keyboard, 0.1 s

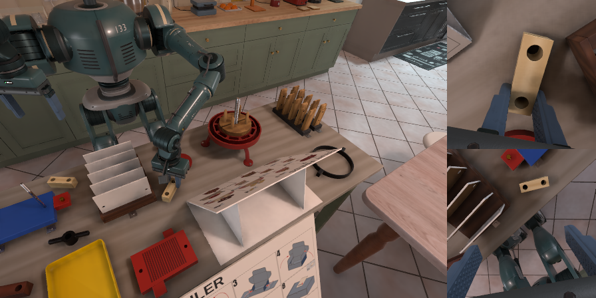R -475 390 489, 0 100 1, -100 0 0, 98. L -139 651 464, -1 100 1, -96 -1 26, 25. Base. Camera 677, 4 71 70, 100 -6 0

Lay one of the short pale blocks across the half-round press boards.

L> d5 r14 w2 x25
